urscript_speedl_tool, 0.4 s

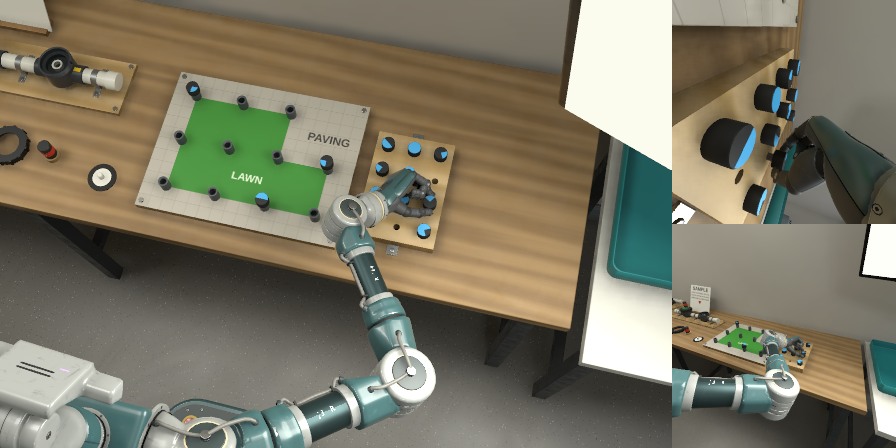R 96 1435 554, 80 59 -13, 16 0 99, 12, tips 15 27 124, 15 65 125, 6 43 71, -10 40 63, -21 39 56. Base. Camera 1489, -6 94 33, 100 6 0

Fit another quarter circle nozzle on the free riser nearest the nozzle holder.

speedl(in_tool([-0.042, -0.014, -0.107, -0.13, 0.00, -0.09]), a=5)
rq_move(255)
set_thumb([-0.001, -0.001, -0.001])
set_index([0.000, 0.000, 0.000])
set_middle([0.000, 0.000, -0.009])
set_ring([0.000, 0.000, -0.006])
set_little([0.000, 0.000, -0.006])
set_base([0.000, 0.000, 0.000])
